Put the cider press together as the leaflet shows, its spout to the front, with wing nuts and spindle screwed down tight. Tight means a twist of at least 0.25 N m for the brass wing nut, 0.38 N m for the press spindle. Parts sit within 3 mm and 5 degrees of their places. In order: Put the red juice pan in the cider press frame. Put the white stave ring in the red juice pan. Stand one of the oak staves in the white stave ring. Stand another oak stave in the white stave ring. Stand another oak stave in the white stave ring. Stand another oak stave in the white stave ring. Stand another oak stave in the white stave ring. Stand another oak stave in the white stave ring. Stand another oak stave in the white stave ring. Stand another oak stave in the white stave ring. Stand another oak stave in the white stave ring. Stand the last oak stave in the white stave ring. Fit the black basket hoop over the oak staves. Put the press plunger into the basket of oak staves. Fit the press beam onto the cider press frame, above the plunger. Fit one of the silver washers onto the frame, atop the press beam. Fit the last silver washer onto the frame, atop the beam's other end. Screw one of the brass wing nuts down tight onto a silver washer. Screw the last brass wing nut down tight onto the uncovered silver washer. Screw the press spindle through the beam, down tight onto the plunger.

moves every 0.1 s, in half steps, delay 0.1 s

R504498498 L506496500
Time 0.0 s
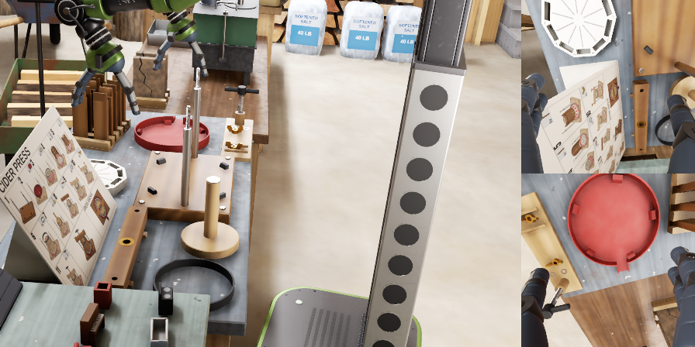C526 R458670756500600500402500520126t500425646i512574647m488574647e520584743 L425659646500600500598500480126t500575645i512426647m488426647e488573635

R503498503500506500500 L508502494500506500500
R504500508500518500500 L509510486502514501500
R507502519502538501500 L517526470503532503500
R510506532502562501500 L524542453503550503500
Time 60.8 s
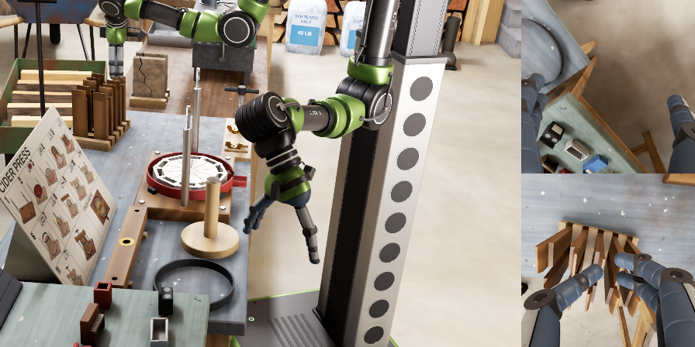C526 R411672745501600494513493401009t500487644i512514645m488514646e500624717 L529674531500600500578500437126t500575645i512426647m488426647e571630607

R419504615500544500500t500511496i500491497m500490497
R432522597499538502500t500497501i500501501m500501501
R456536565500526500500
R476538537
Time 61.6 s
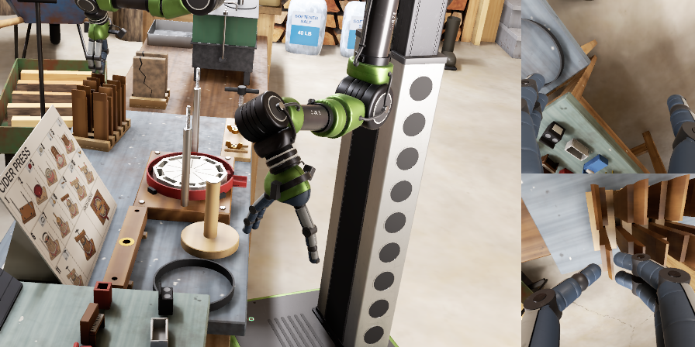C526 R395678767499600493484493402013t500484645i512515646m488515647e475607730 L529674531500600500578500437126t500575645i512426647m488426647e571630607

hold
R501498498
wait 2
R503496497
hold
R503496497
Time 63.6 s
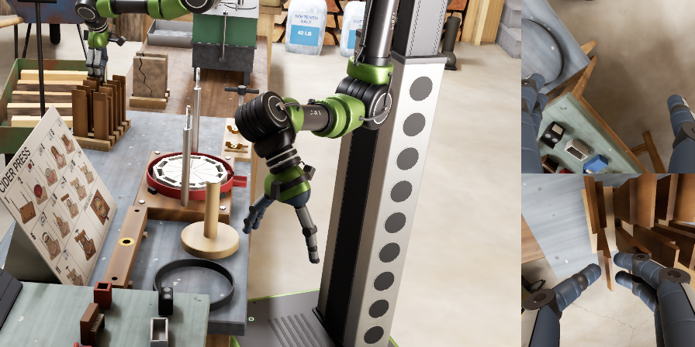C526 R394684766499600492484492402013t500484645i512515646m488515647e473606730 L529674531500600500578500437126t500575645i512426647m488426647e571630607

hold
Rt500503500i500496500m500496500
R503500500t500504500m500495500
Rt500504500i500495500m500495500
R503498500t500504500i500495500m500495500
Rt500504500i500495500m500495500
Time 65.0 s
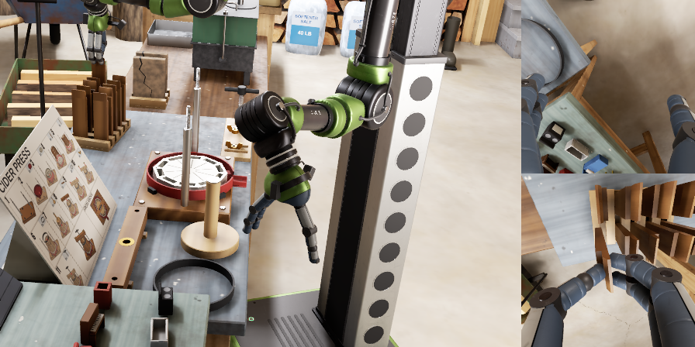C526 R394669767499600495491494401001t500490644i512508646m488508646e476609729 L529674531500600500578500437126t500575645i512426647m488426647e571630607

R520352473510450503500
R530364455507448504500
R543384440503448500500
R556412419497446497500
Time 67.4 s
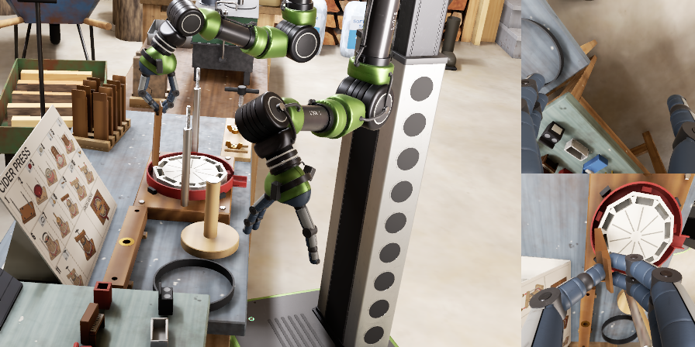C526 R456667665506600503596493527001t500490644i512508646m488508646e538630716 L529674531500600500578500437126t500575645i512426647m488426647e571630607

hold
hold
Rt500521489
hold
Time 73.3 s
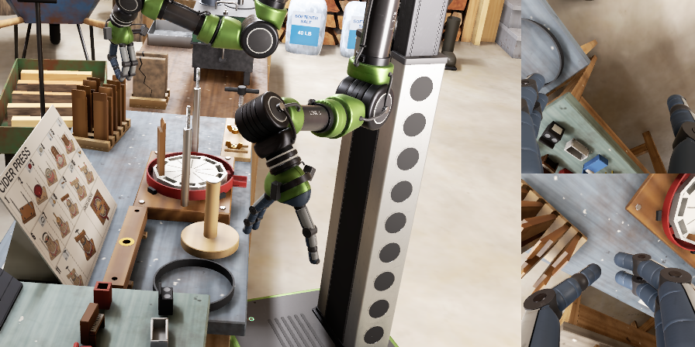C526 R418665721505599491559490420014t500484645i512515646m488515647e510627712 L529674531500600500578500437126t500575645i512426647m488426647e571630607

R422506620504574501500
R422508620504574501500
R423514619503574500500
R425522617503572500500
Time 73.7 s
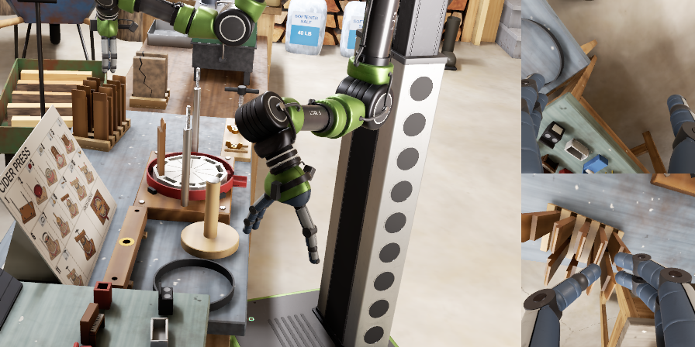C526 R406667738502600491525491404014t500484645i512515646m488515647e497623716 L529674531500600500578500437126t500575645i512426647m488426647e571630607

R434536604503564500500
R445548587503554500500
R465552557502536501500
R483546533502520501500
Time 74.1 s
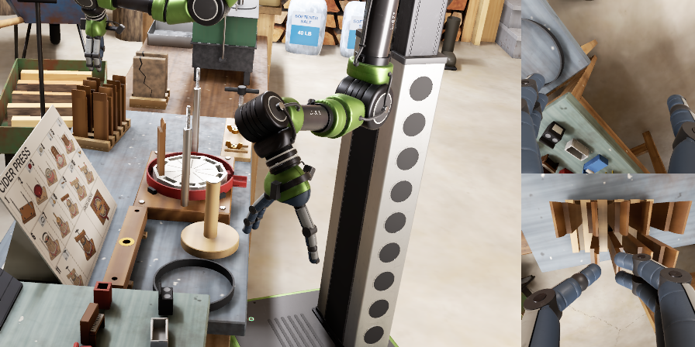C526 R394674755500600492488492401014t500484645i512515646m488515647e477610725 L529674531500600500578500437126t500575645i512426647m488426647e571630607

R495530512
R499514504502504501500
hold
hold
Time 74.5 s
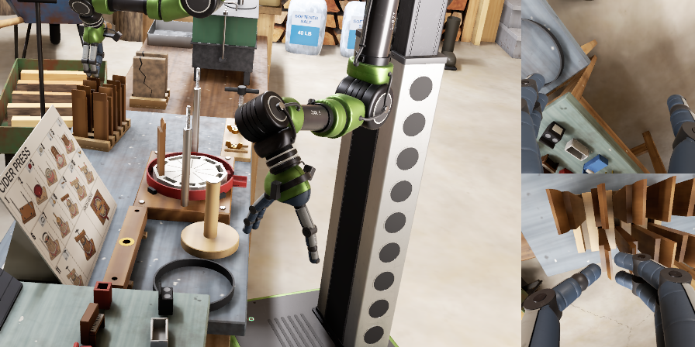C526 R393678757499600492484492402014t500484645i512515646m488515647e474608726 L529674531500600500578500437126t500575645i512426647m488426647e571630607

hold
hold
R501504498
R501512498
R501520498500498500500
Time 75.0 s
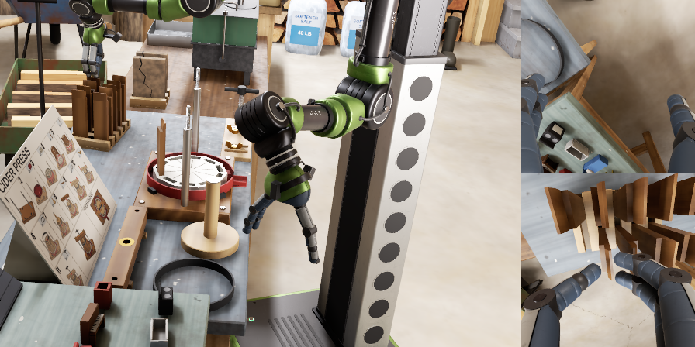C526 R393679757499600492484492402014t500484645i512515646m488515647e474608726 L529674531500600500578500437126t500575645i512426647m488426647e571630607

R501524498
R501524498
R501518498
R503510500
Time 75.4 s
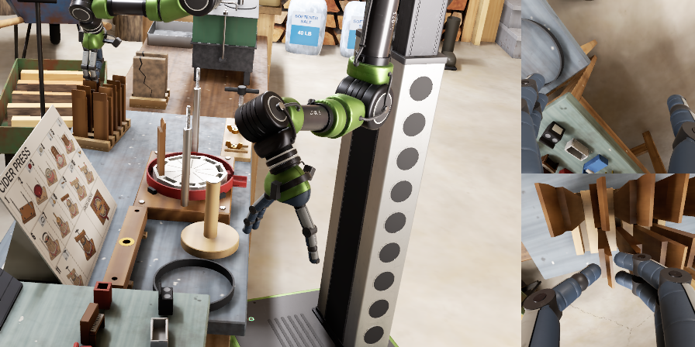C526 R393683757500600492485492401014t500484645i512515646m488515647e473607726 L529674531500600500578500437126t500575645i512426647m488426647e571630607

R503504500
hold
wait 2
R503498500500500503500t500504500i500496500m500495500
R501500498
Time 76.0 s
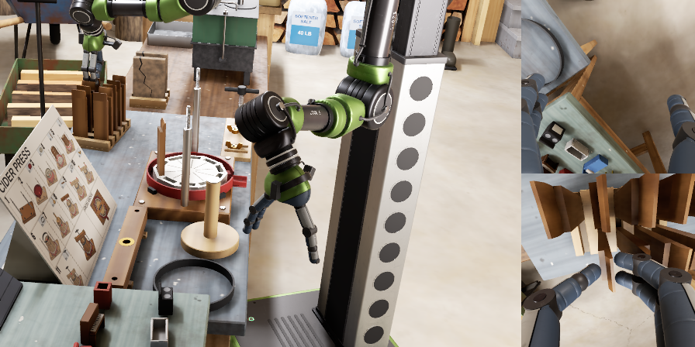C526 R393684757499600492485492401014t500484645i512515646m488515647e473607726 L529674531500600500578500437126t500575645i512426647m488426647e571630607

Rt500504500m500495500
Rt500504500i500496500m500495500
R502496501t500504500i500496500m500495500
R502492501t500499500i500496500m500500499
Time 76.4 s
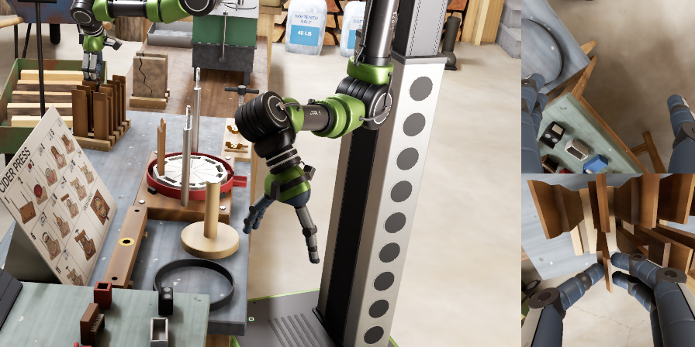C526 R393684757498600492485492401005t500488646i512511646m488510647e473607726 L529674531500600500578500437126t500575645i512426647m488426647e571630607

R503480500t500504498i500498499m500496498
R503464500t500514493i500491496m500489495
R502438501500498500500t500523488i500485493m500482492
R503414503502494501500t500524486i500483491m500481490
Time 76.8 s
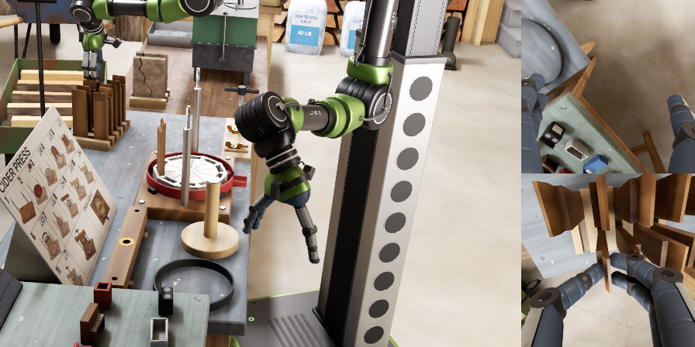C526 R393681757498600492485492401002t500489645i512509646m488508646e475608726 L529674531500600500578500437126t500575645i512426647m488426647e571630607

R504384501506486502500t500523487i500482491m500481491
R508362496509476505500t500522488
R516344487510464506500
R529344475512458505500
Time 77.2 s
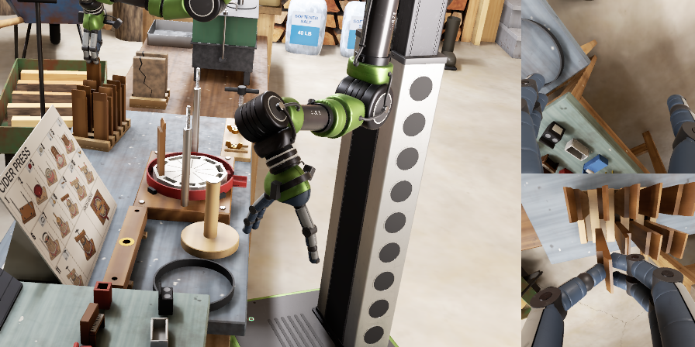C526 R393665757497600495492494401001t500491644i512509646m488508646e478611725 L529674531500600500578500437126t500575645i512426647m488426647e571630607

R544360454507454504500
R561386434503454500500
R579422410497452495500
R593456393492450491500
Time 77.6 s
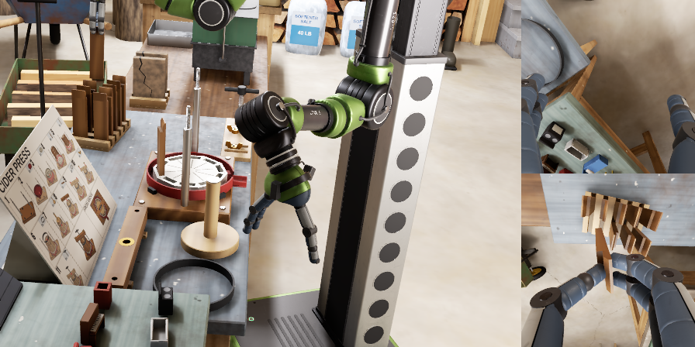C526 R400640750495600498519499402001t500491644i512509646m488508646e486617720 L529674531500600500578500437126t500575645i512426647m488426647e571630607

R602492379492448488500
R605516376493448489500
R604538373495448490500
R601552374497448495500
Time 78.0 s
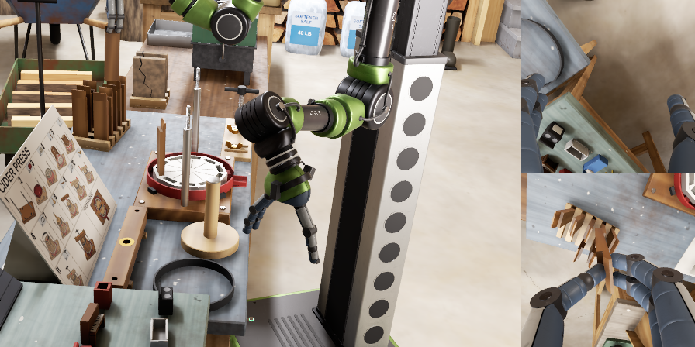C526 R416639730502600495546494411001t500491644i512509646m488508646e501624713 L529674531500600500578500437126t500575645i512426647m488426647e571630607

R597562375497450497500
R595568376497450497500
R593568374497450497500
R592570376498450499500
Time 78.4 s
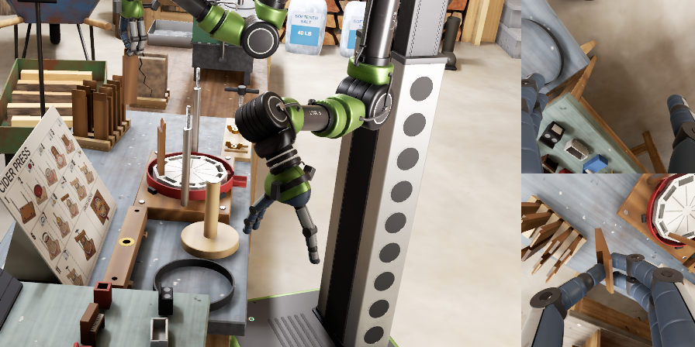C526 R432649710505600495569493428001t500491644i512509646m488508646e520629710 L529674531500600500578500437126t500575645i512426647m488426647e571630607

R592570376498450499500
R592570379497452500500
R587564385497454500500
R578558396497458500500
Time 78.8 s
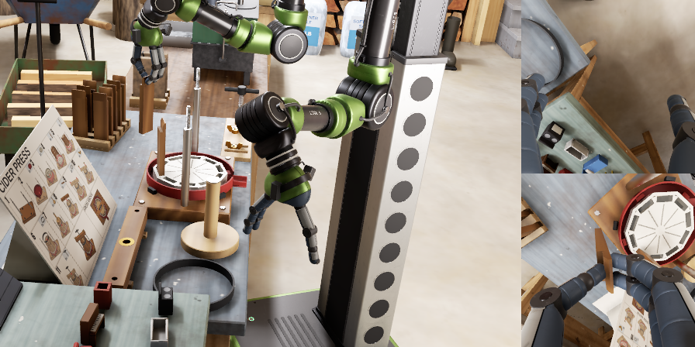C526 R447660689507600497586492450001t500491644i512509646m488508646e535630713 L529674531500600500578500437126t500575645i512426647m488426647e571630607

R560546420497466500500
R543534442497476497500
R524520468
R513508485t500521489i500482490m500480490
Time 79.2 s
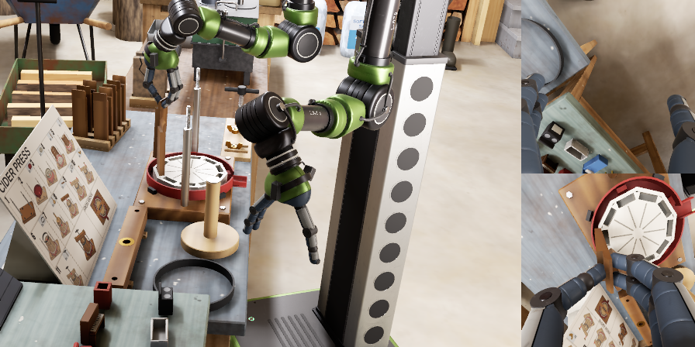C526 R456668676508600498594492467001t500491644i512509646m488508646e540630716 L529674531500600500578500437126t500575645i512426647m488426647e571630607

hold
R503500500499500502500
hold
hold
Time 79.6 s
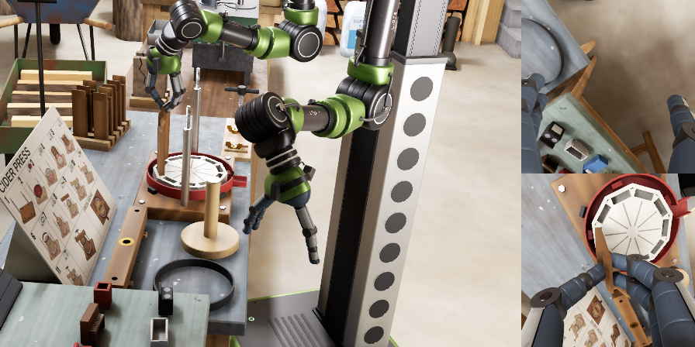C526 R457668675508600497595491469001t500491644i512509646m488508646e540630717 L529674531500600500578500437126t500575645i512426647m488426647e571630607

hold
R503500500
R504504498500496500500
R505508497
R505508497500496500500
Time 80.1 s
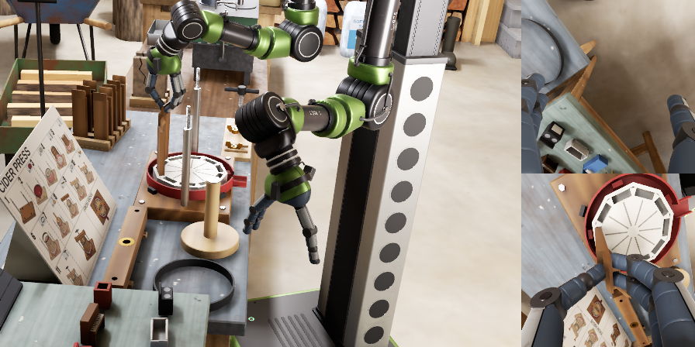C526 R457669675508600497595491469001t500491644i512509646m488508646e540630717 L529674531500600500578500437126t500575645i512426647m488426647e571630607

R504506498500496500500
R503506500
R502508501
R502510501
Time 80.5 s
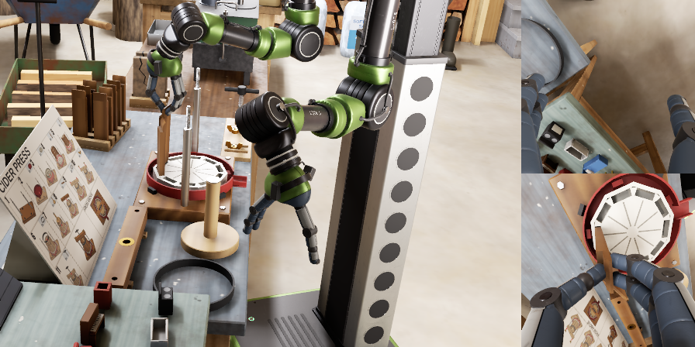C526 R458670674508600497595491471001t500491644i512509646m488508646e541630717 L529674531500600500578500437126t500575645i512426647m488426647e571630607

R502512501
R500512503
R502512504497500500500
R500512506496500499500
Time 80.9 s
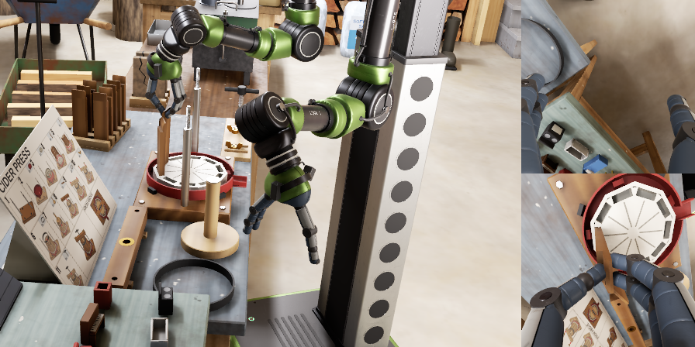C526 R457672674508600497595491471001t500491644i512509646m488508646e541630717 L529674531500600500578500437126t500575645i512426647m488426647e571630607

R500514506
R498514506496500499500
R498512506
R498510506497500497500
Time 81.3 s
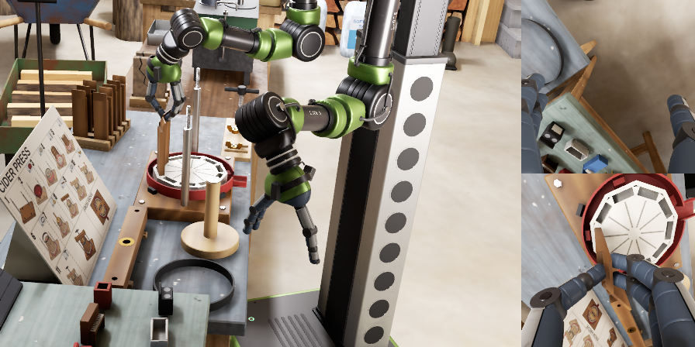C526 R457674675509599495595490472001t500491644i512509646m488508646e542630718 L529674531500600500578500437126t500575645i512426647m488426647e571630607

R500506506
hold
hold
R502500501
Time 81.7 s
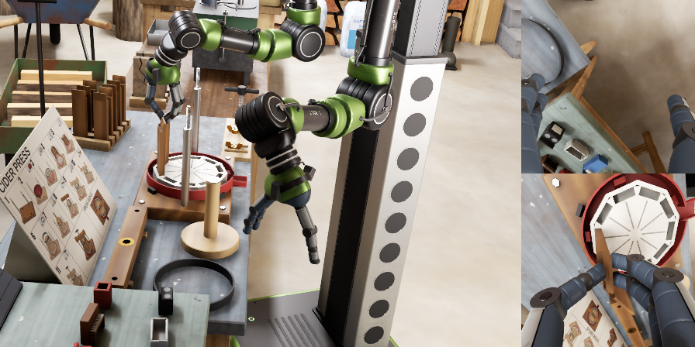C526 R457676675510599494595489472001t500490644i512509646m488508646e542630717 L529674531500600500578500437126t500575645i512426647m488426647e571630607

hold
Rt500513495i500488495m500487495
Rt500502499i500498499m500498499
R502494501t500499500i500501500m500501500
R502482501t500498500i500502500m500502500
R500468503499502502500t500497500i500503500m500503500
R496456507499504502500
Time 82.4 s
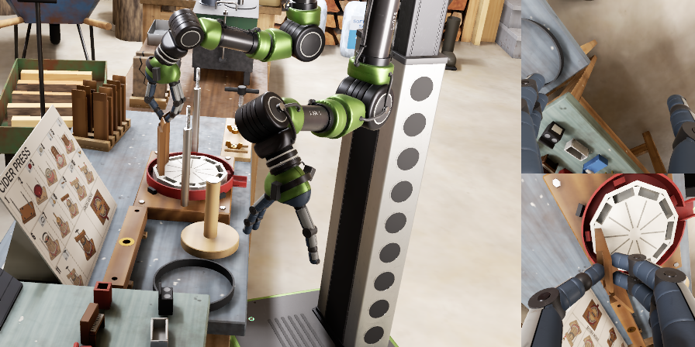C526 R457674675510599494595489472006t500487645i512511646m488511647e541630717 L529674531500600500578500437126t500575645i512426647m488426647e571630607

R486448517500512500500m500503500
R468446535500528500500t500499500i500502500m500503500
R445452556502544501500t500499501
R425466576503560500500t500498501
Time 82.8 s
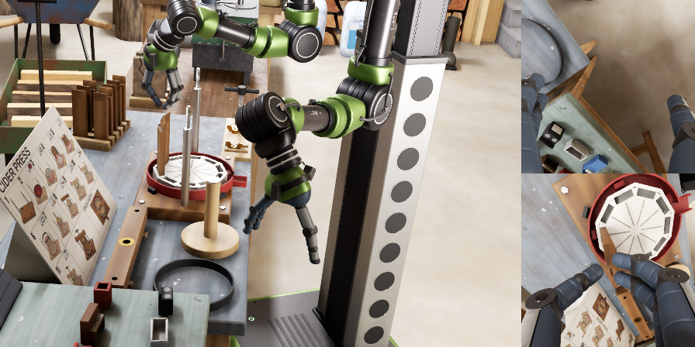C526 R452665680508599492591489459011t500486645i512514646m488514647e538630715 L530674531500600500578500437126t500575645i512426647m488426647e571630607

R412482588503570500500
R407494594503576500500i500501501
R405502597503578500500
R403506599504578501500
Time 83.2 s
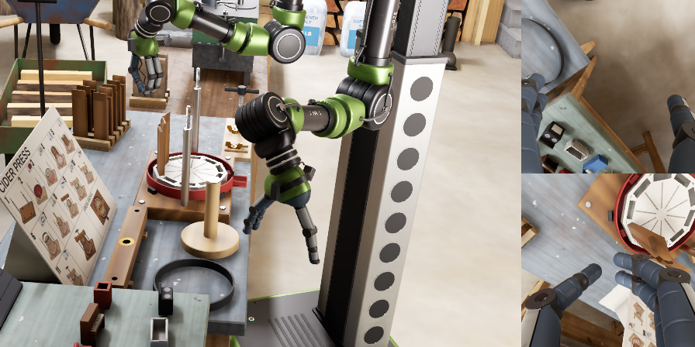C526 R437664694506599490567489426013t500484646i512515647m488514647e525630710 L529674531500600500578500437126t500575645i512426647m488426647e571630607

R403508599504578501500
R405510597504578501500
R405514597506578500500
R405520597504576498500
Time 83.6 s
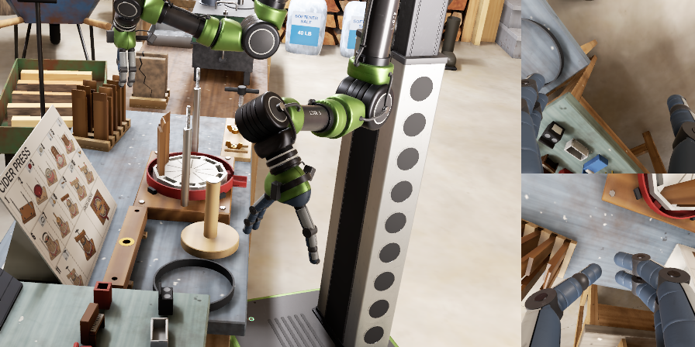C526 R421665710502600490528490405013t500484646i512515647m488515647e509627709 L529674531500600500578500437126t500575645i512426647m488426647e571630607

R410530591503572500500
R422544580503564500500
R440554562503550500500
R465554538503532500500
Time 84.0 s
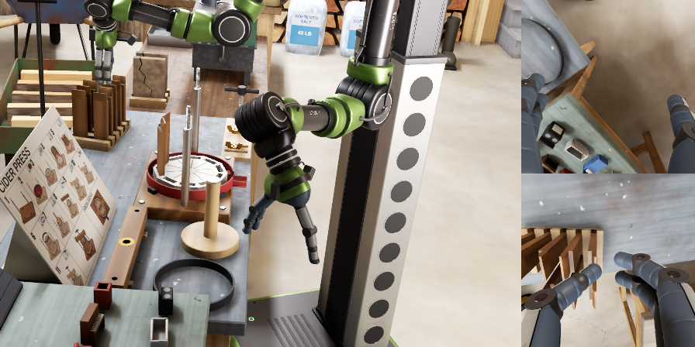C526 R408671722500600491494491401013t500484646i512515647m488515647e495622711 L529674531500600500578500437126t500575645i512426647m488426647e571630607

R483544520
R496528507
hold
hold
